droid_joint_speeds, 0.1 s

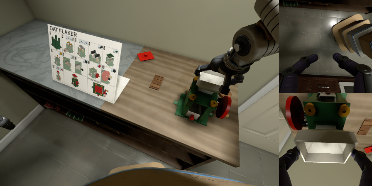R joints 136 32 -127 137 -73 -3 126, 375 -318 230, 40 -24 -89, 51 86 0, 94, tips 0 -56 146, 0 55 147. L joints 147 54 -125 137 -77 31 -128, 270 334 255, 0 0 -100, -41 -91 0, 30, tips 0 24 146, 0 -23 146. Torso joints 591. Base. Camera 89 -9 572, 59 -8 -80, -13 -99 0

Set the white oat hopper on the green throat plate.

[-0.07, 0.00, -0.02, 0.02, 0.01, -0.08, 0.04, 0.37, 0.000, 0.000, 0.000, 0.000, 0.000, 0.000, 0.00, 0.00, 0.00, 0.00, 0.00, 0.00, 0.00, 0.76, 0.000, 0.000, 0.000, 0.000, 0.000, 0.000, 0.000, 0.000, 0.000, 0.00]
